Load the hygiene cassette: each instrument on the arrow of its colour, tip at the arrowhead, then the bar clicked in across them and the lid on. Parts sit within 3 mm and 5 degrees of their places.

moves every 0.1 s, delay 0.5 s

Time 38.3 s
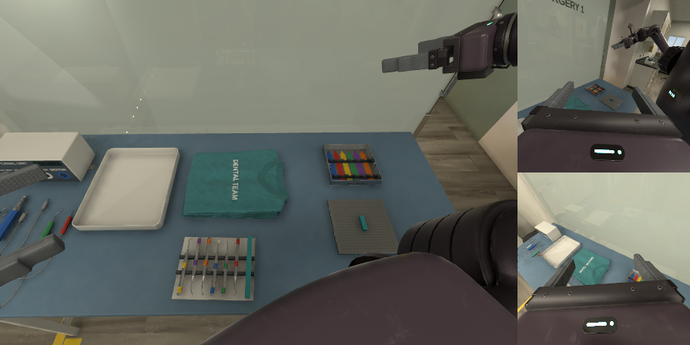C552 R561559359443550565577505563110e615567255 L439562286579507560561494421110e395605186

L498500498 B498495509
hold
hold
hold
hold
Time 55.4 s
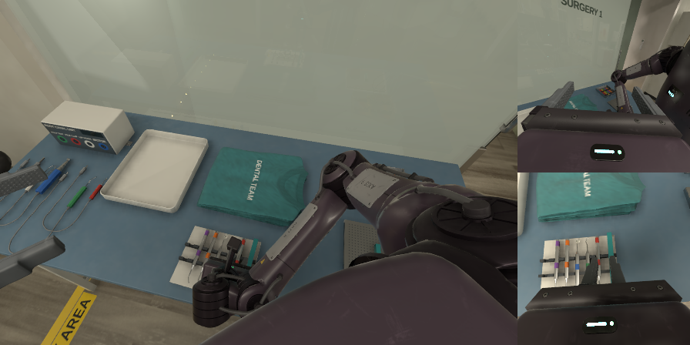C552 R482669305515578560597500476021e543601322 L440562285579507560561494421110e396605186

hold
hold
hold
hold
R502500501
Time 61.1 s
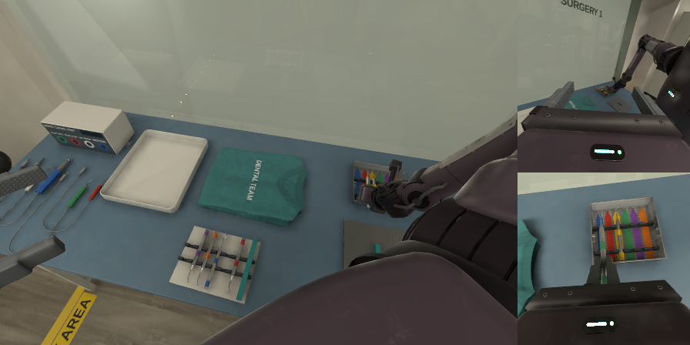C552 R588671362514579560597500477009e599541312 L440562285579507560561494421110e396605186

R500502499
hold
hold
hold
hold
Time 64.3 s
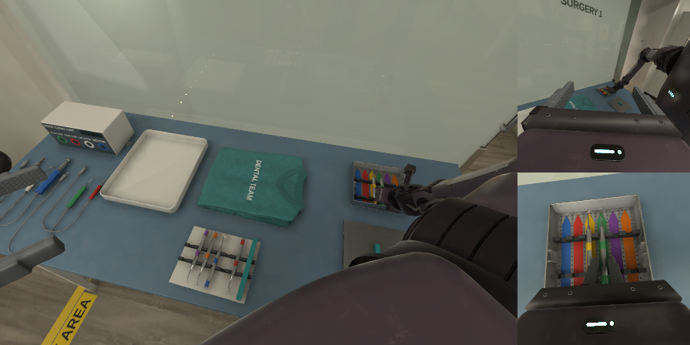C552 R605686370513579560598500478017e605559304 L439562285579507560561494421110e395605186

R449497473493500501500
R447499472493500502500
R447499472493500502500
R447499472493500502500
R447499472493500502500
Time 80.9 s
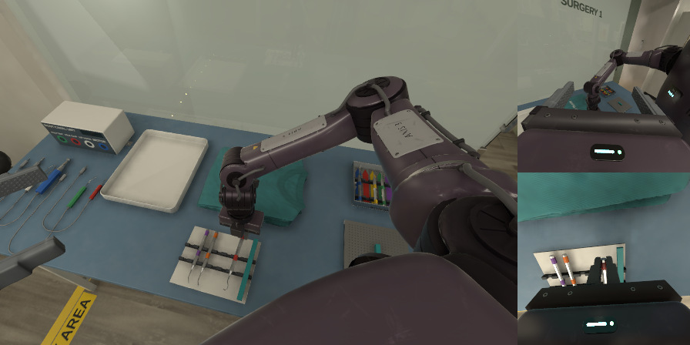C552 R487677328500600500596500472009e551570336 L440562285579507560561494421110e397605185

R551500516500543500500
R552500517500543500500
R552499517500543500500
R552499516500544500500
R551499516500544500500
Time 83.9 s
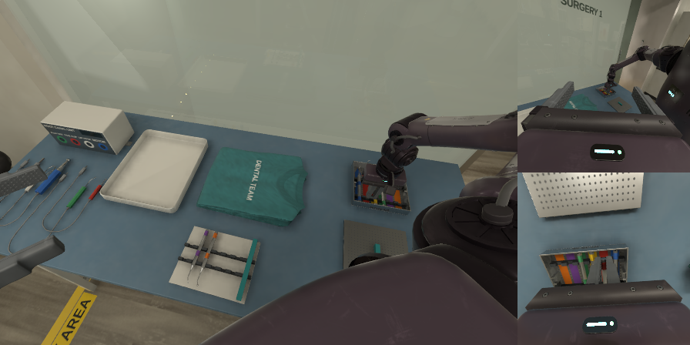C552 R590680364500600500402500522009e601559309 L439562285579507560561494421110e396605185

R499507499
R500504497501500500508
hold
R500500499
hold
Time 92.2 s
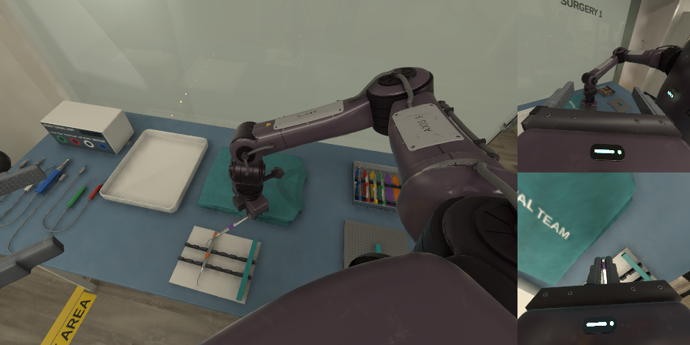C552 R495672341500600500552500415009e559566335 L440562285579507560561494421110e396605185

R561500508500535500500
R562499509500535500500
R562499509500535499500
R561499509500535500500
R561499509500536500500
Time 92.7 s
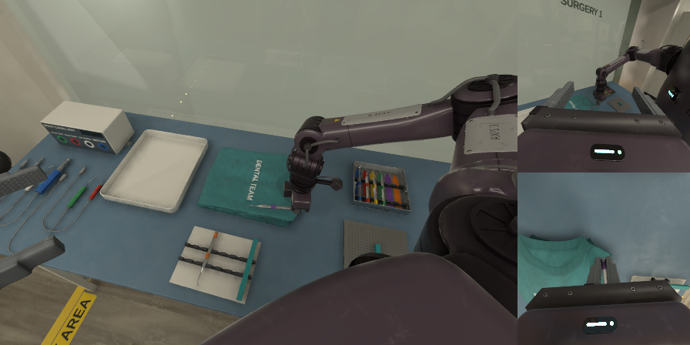C552 R529672346500600500485500401009e587562323 L440562285579507560561494421110e396605185

R562499508500536500500
R562499508500535500500
R561499508500535499500
R561500508500536499500
R558503507501534500500
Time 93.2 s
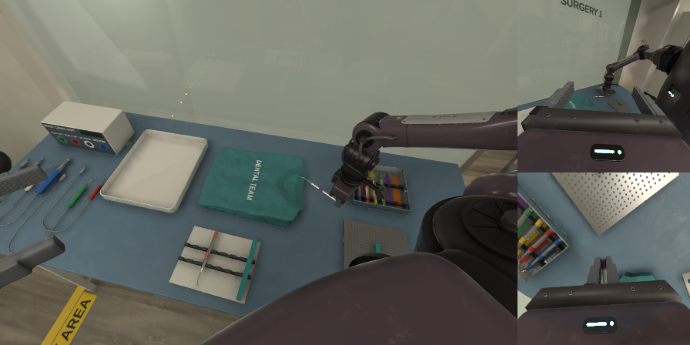C552 R563672352500600499426500433009e603557308 L440562285579507560561494421110e396605185

R543514505501525500500
R525524503500514500500
R510518501500506499500
hold
hold
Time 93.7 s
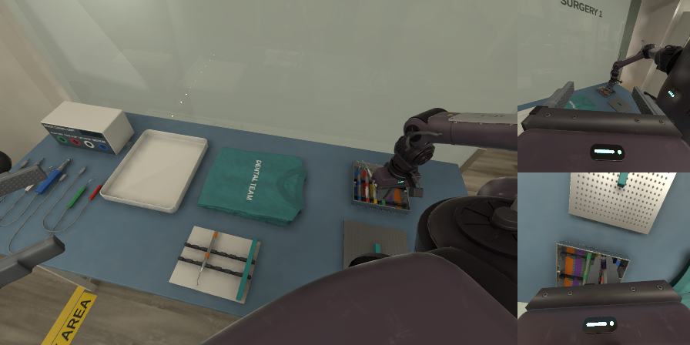C552 R598672358500600499400500496009e607554302 L439562285579507560561494421110e395605186

hold
hold
hold
R499500499
R498500499
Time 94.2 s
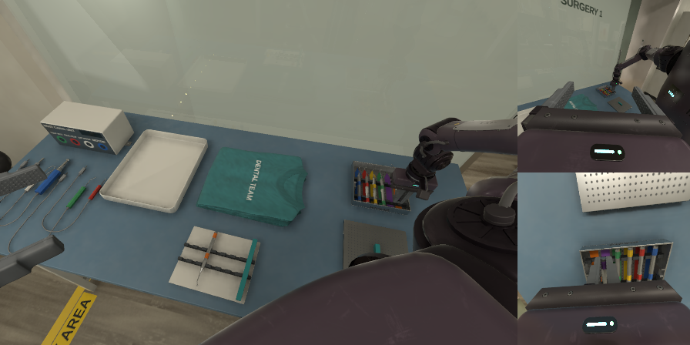C552 R611680359500600499403501523009e604557306 L439562285579507560561494421110e395605185

hold
hold
hold
hold
R499510499
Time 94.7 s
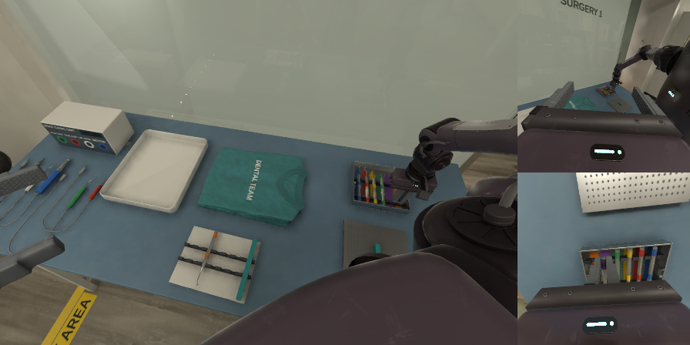C552 R611680359500600499403501522009e604557306 L439562285579507560561494421110e395605185

R499520500
R499519500
R500513499
R500508498
R499503498501500501508
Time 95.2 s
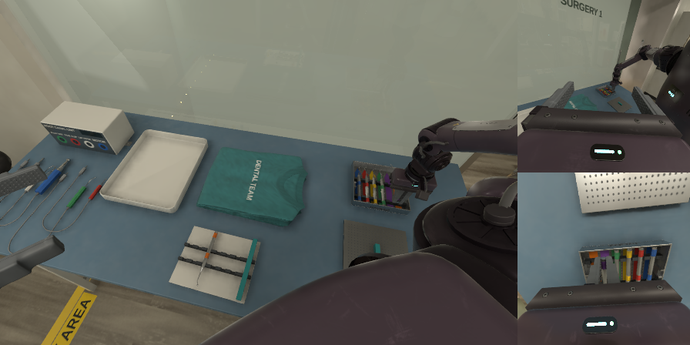C552 R611680360500600499403501522009e604557306 L439562285579507560561494421110e395605185

R500501498
R501500499500500500500
hold
R499499499
hold
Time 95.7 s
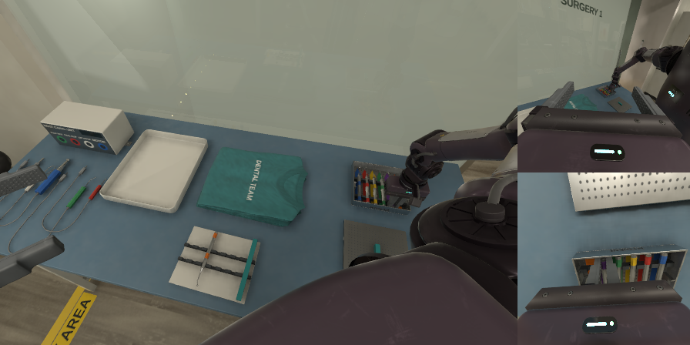C552 R610689360500600499402500522009e600562310 L439562285579507560561494421110e395605185

hold
hold
hold
hold
R500487499
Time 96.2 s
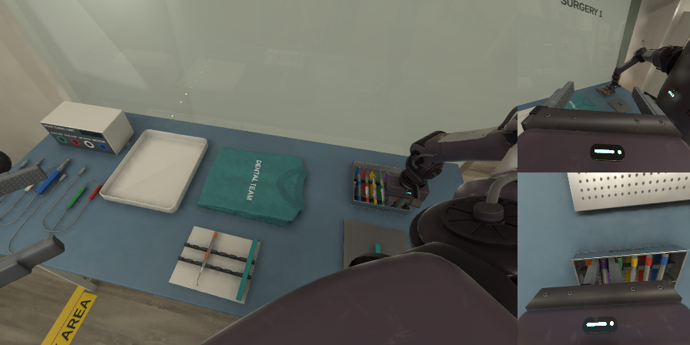C552 R610690360500600499402500522017e600563311 L439562285579507560561494421110e395605185

R499474499
R498467498500499500500
R494467497500496500504
R478472495500487500500
R460480493500477500500
R448489490500469500500
R442496489500465500500
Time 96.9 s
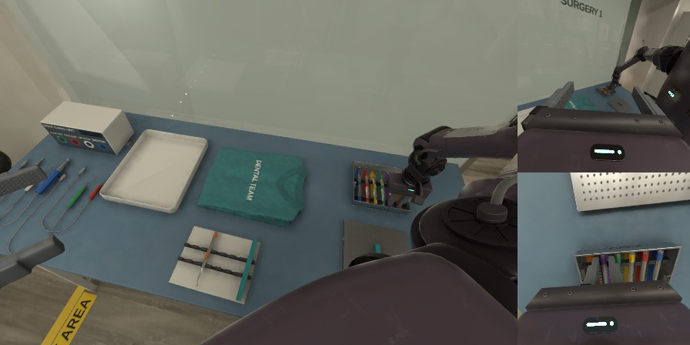C552 R610684359500600499402500522017e602559308 L439562285579507560561494421110e395605185

R440499488500464500500
R440499488500464500500
R441498488500464500500
R440498488500464500500
R440499488500464500500
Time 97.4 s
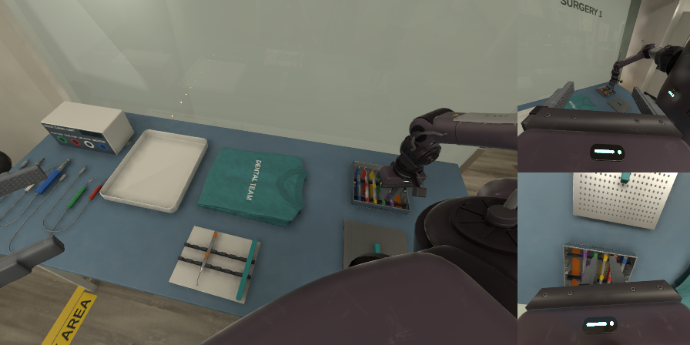C552 R595672357500600500401500490021e607554302 L439562285579507560561494421110e395605186

R440499489500464500500e479512525
R440498488500464500500e474511527
R440498489500464500500e470512528
R441499488500464500500e465513528
R441498488500464500500e461512527
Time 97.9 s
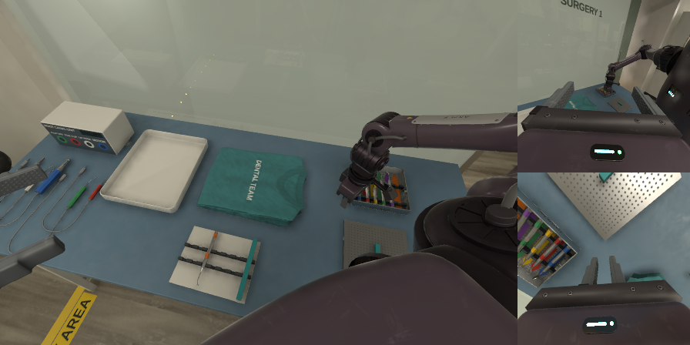C552 R562671351501600500431500428021e603557308 L440562285579507560561494421110e396605186

R441498488500464500500e457511526
R440499488499464501500e452510524
R440498488500464501500
R441498488500464500500
R441499488500464500500
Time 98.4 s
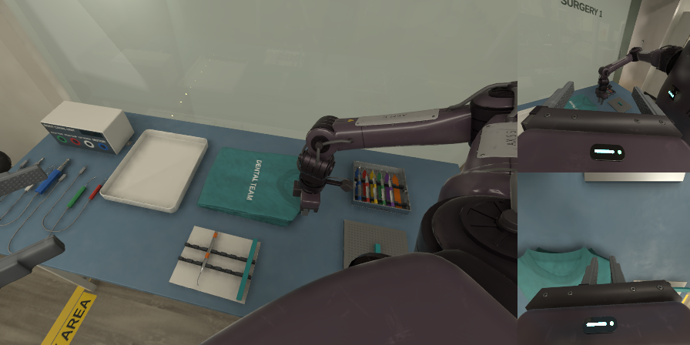C552 R529671345501600500494500400021e588564322 L440562285579507560561494421110e396605185

R441498489500464500500
R441499489500464500500e440499505
R444502489500466501500
R460514492500475501500
R478524495500486501500
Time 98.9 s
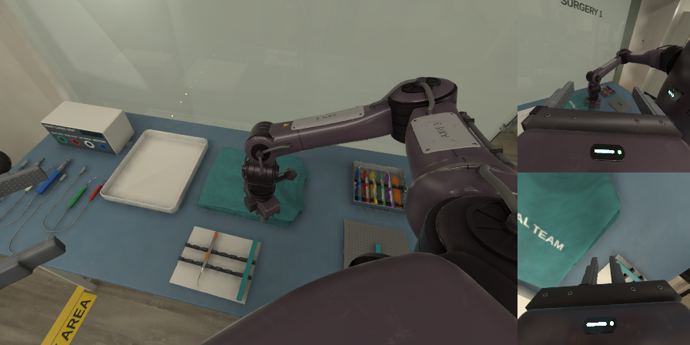C552 R496671339500600500560500420021e562569334 L440563285579507560561494421110e396605185

R493518497501494501500
R500506499
hold
hold
hold
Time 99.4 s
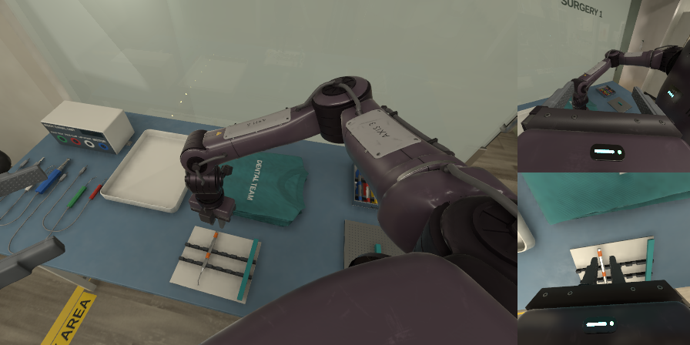C552 R466673334500600500596500471021e533571335 L440562285579507560561494421110e397605185

hold
R502500500
hold
hold
R502499500
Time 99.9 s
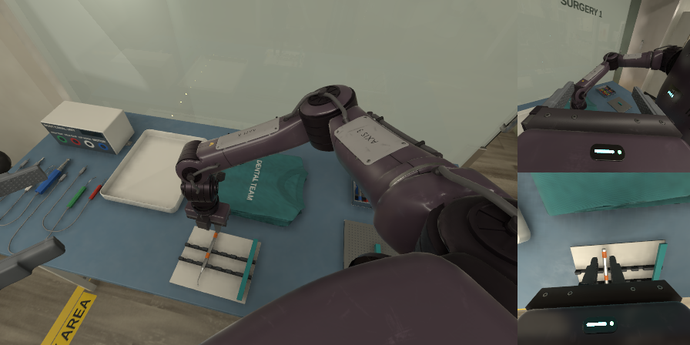C552 R464678333500600500597500476021e529573334 L440562285579507560561494421110e396605185

hold
hold
R501511500
R501523500500501500500
R502524499
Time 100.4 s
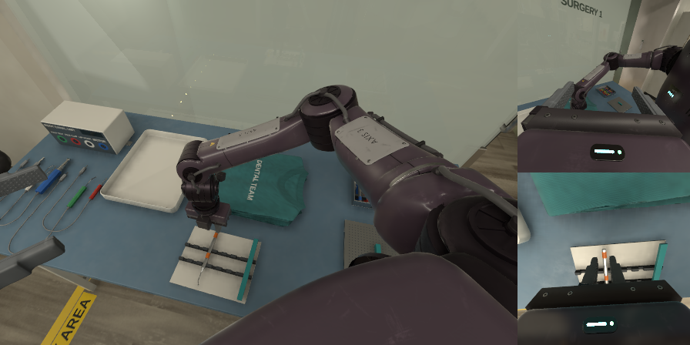C552 R464678333500600500597500476021e530573334 L440562285579507560561494421110e397605185

R501517499
R502511499500500500500
R501506500500500500487
R501503499
hold
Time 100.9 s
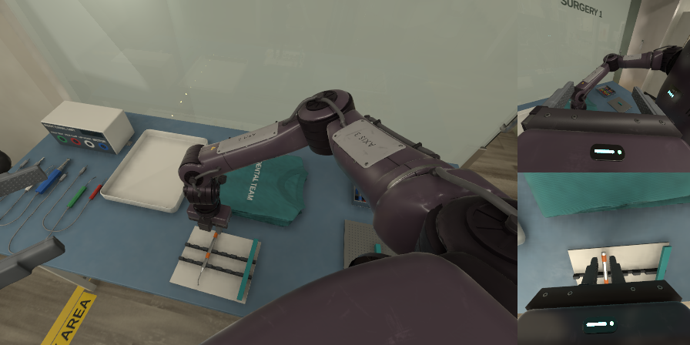C552 R464683333500600500597500475021e528576333 L440562285579507560561494421110e397605185

hold
R501500500500500500497
hold
hold
hold
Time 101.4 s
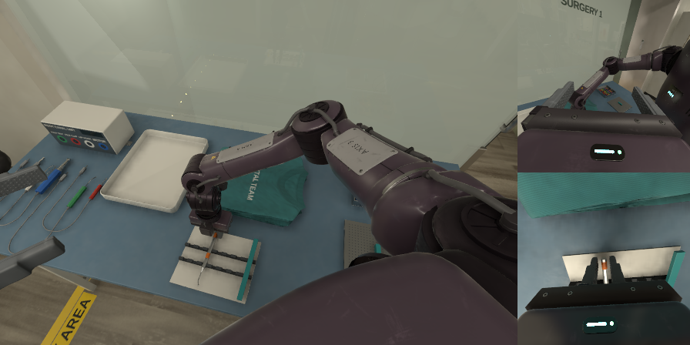C552 R464689333500600500597500475017e527579332 L440562285579507560561494421110e397605185

hold
R502487499
R502474499
R503466500500501500500
R509466501500505500500
R526473504500515500500e528485508
R545483506500525500500
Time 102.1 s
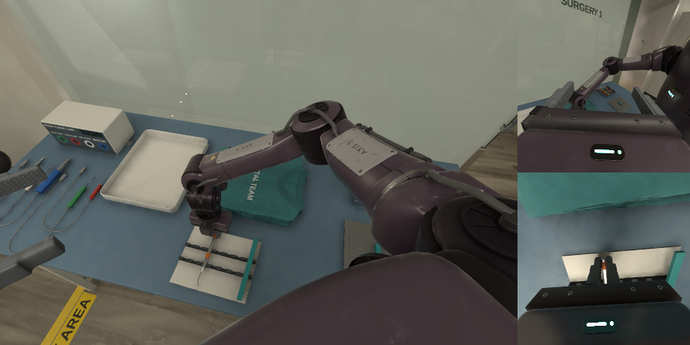C552 R464689333500600500597500475009e526579332 L440562285579507560561494421110e397605185

R557492508500532500500
R562498509499535500500
R563500509499535500500
R563500509500536500500
R562499509500536500500e552490483
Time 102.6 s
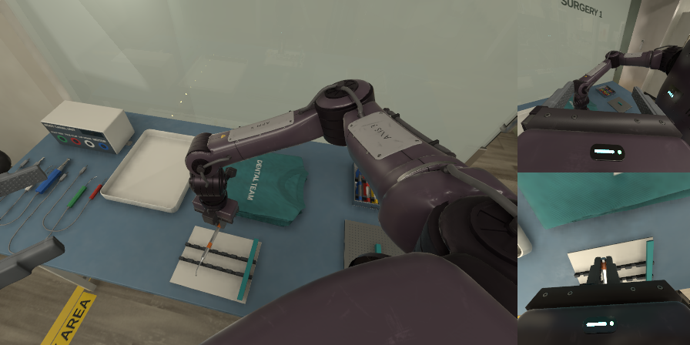C552 R472673335500600501592500460009e536571336 L440562285579507560561494421110e397605185

R562499509500535500500
R561499509500535500500
R562500508500536499500
R562500509500536500500
R562500509500535500500
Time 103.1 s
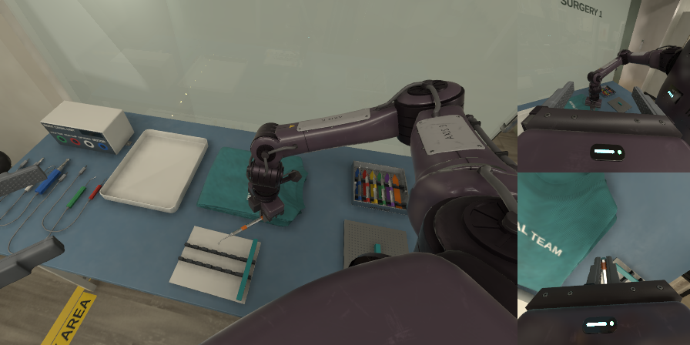C552 R505672340500600500546500411009e568569332 L440562285579507560561494421110e396605185

R562499509500535500500
R561499509500536500500
R561499508500536500500
R561499508500535500500
R561499508500535500500
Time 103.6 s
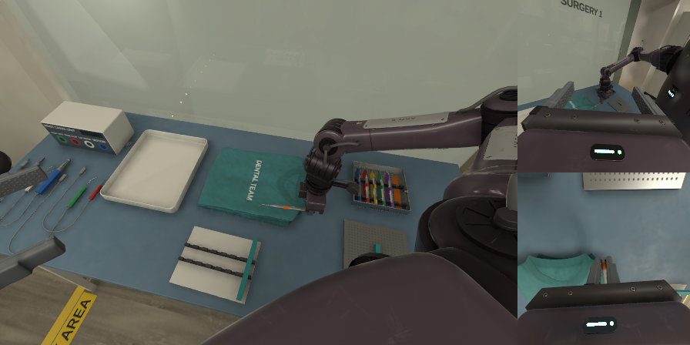C552 R539672346500600500479500402009e593563318 L440562285579507560561494421110e396605185

R561499509500536499500
R561499509500536499500
R561499508501535500500e505499492
R561499508501535500500
R558501508500534500500
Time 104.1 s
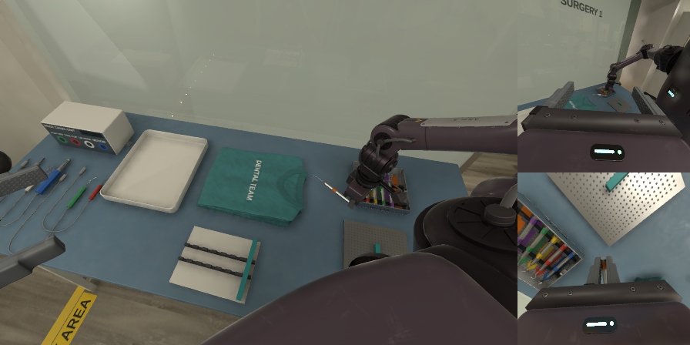C552 R573672351500600500422500438009e605555305 L440562285579507560561494421110e396605185

R542514505500525500500
R524525503501514499500
R510518501500506499500
R502505499
hold
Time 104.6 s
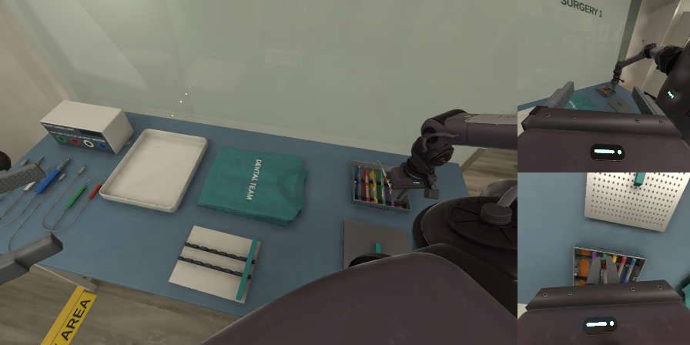C552 R607671357500600500400500502009e608552300 L439561285579507560561494421110e395605186

hold
R500499498501500500500
hold
R499505499
R499516500
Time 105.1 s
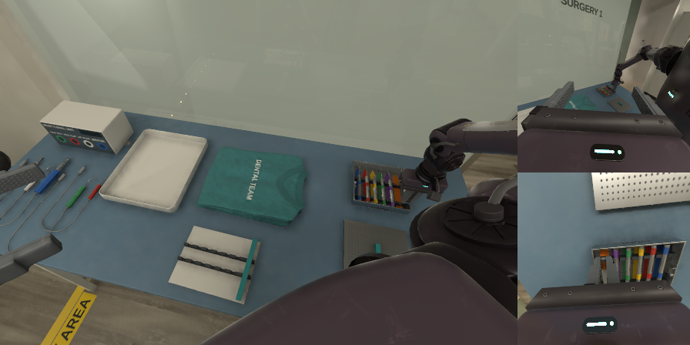C552 R617679358500600499402500522009e605557304 L439562285579507560561494421110e395605185

R499520499e490511513
R499516499e491508512
R499510499
R499506499
R501503497500500500508
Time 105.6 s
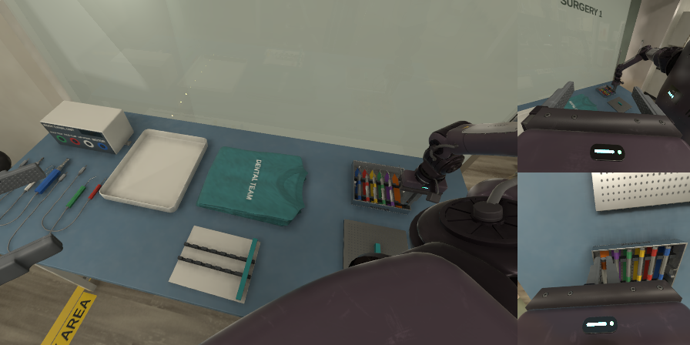C552 R617681358500600500403500522009e604557305 L439562285579507560561494421110e395605186

hold
hold
R500500499
hold
hold
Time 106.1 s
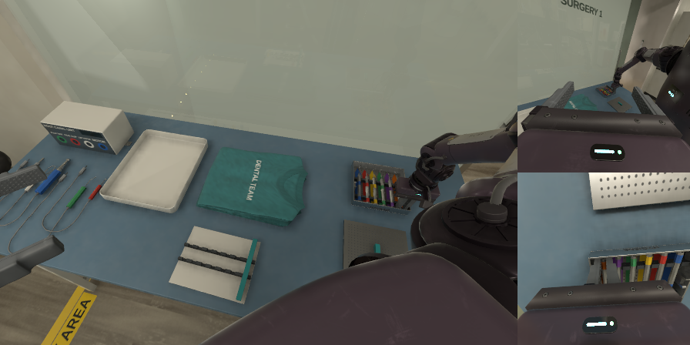C552 R617689358500600500402500522009e601562310 L439562285579507560561494421110e395605185

hold
hold
hold
hold
hold
R498498498
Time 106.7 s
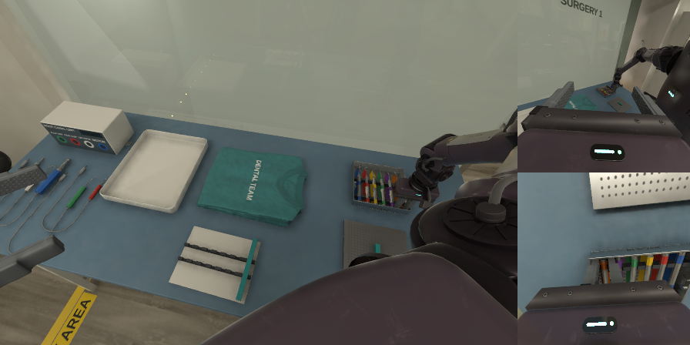C552 R617690358500600500402500522017e600562310 L439562285579507560561494421110e395605185

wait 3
R500487498
R500474498
R499467498500499500500
R494467496500496500510
R478472490500485500500
R461480484500473500500
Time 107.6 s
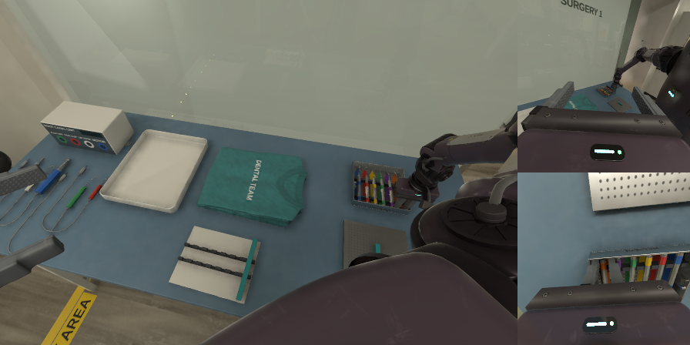C552 R617689358500600500402500522017e601562310 L439562285579507560561494421110e395605185

R450489480500466500500
R445495478500462500500
R443497477500460500500
R443497477500460500500
R443498477500461500500
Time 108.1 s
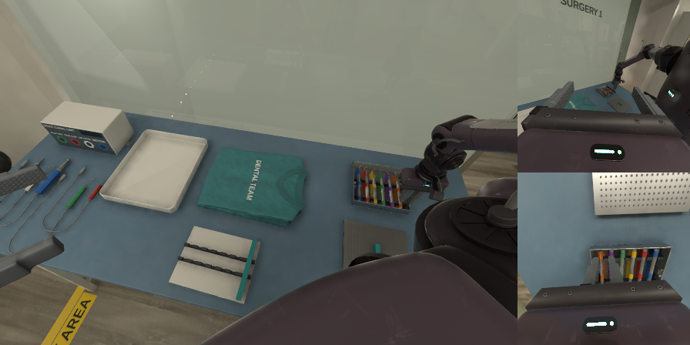C552 R612674356500600500401500512017e607553300 L439562285579507560561494421110e395605186

R444498476499461500500
R443497477499460500500
R443497477500460500500
R443498477500461501500
R443498476500461501500
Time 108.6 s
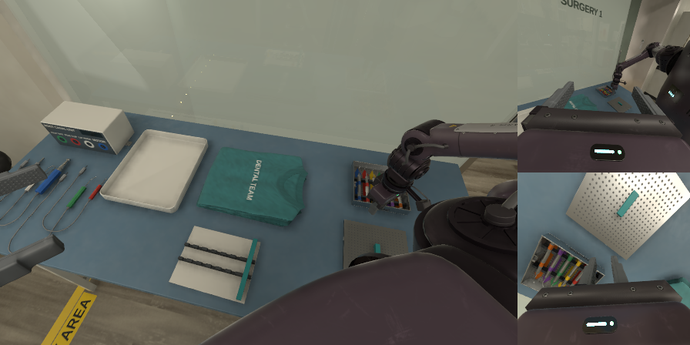C552 R583670345500600500418501443027e610550296 L439562285579507560561494421110e395605186

R443497477500461500500
R444497477500461500500e467519534
R443497477500460500500
R444497478500460500500
R444498476500461500500
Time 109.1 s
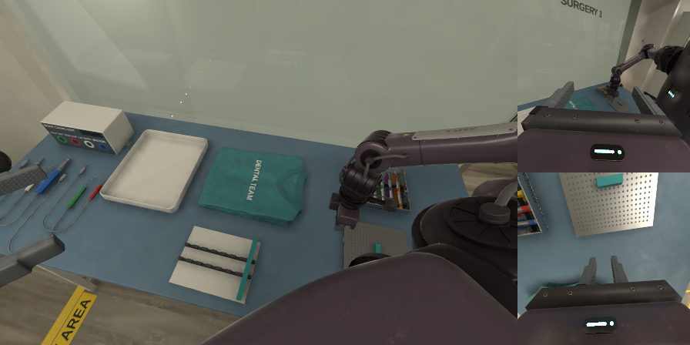C552 R552670332500600500480500402027e605555305 L440562285579507560561494421110e396605186

R444497477500461500500
R443498477500461500500
R446501478500463500500e438513519
R461514483500473500500e452512510
R478524490500484501500
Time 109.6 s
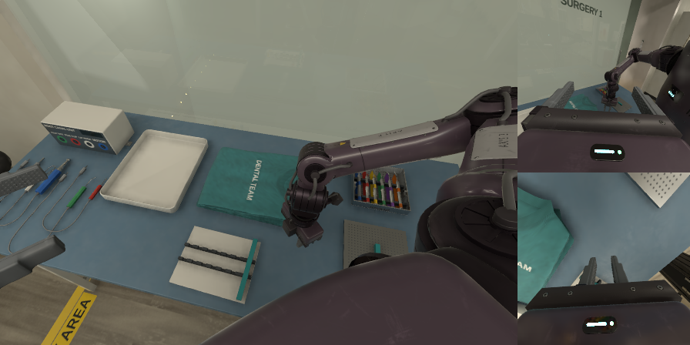C552 R520668320500600500554500416027e587566323 L440562285579507560561494421110e396605186

R493518495
R500506498500499501500
R502501499
R501500500500500500500
hold
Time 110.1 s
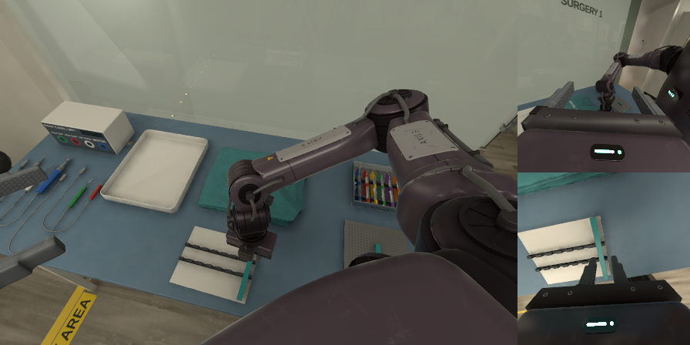C552 R492671309501600500595499469027e557575334 L440563285579507560561494421110e397605185

R500501499
R501511500
R502522501
R502522501
R502517500
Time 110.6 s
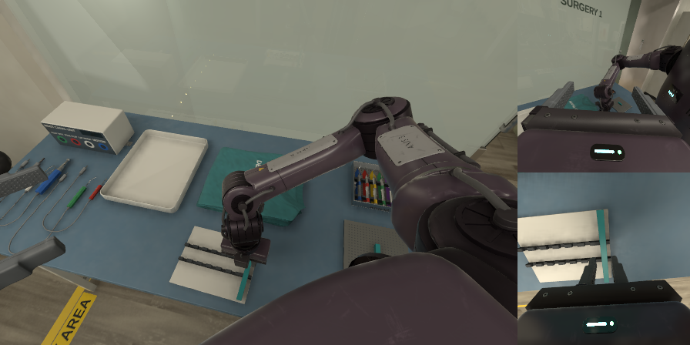C552 R490676308500600500597500475027e553578333 L440562285579507560561494421110e396605185

R501511500
R501507499500500500473
R501503500
R501501500
hold
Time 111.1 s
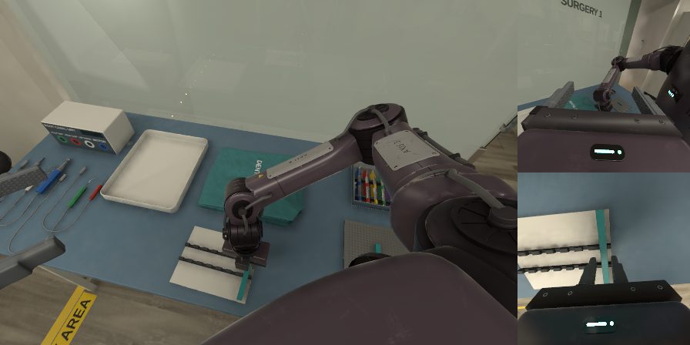C552 R490683308500600500597500475027e552581332 L440562285579507560561494421110e396605185

R501500499
hold
hold
hold
hold
